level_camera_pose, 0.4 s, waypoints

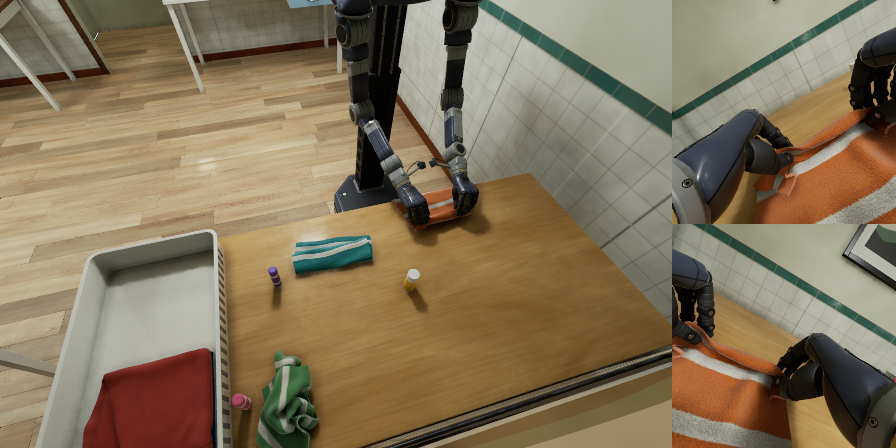R 314 884 671, 34 81 -47, 22 -55 -80, 3, tips 18 38 124, 22 57 126, 4 54 126, -12 49 122, -27 51 110. L 452 884 707, -6 81 -58, -22 56 80, 1, tips 14 -38 125, 21 -54 127, 5 -54 127, -12 -48 122, -28 -49 109. Base. Camera 1733, -1 80 59, 100 1 0
R578721418534581453522445420003t500500500i500500500m500500500r500500500l500500500 L613721427494581442478556580001t500500500i500500500m500500500r500500500l500500500 B500500500

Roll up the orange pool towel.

R579721418534581453522444420000t501531485i498482492m501491495r499499500 L614721427494581442478556580000t506466483i498522491m499511494r499501499
